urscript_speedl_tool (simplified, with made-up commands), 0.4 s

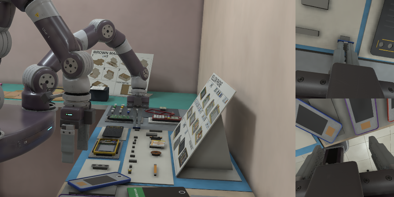R -168 333 965, 0 100 0, -18 0 -98, 94. L -25 435 1647, 0 95 -31, -100 0 2, 8. Base. Camera 455, 1 19 98, 100 -5 0

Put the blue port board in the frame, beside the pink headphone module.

right: speedl(in_tool([0.000, -0.001, 0.000, 0.00, 0.00, 0.00]), a=5)
right: rq_move(0)
left: speedl(in_tool([0.050, 0.011, -0.025, -0.01, -0.17, 0.00]), a=5)
left: rq_move(234)
set_base([0.000, 0.000, 0.000])
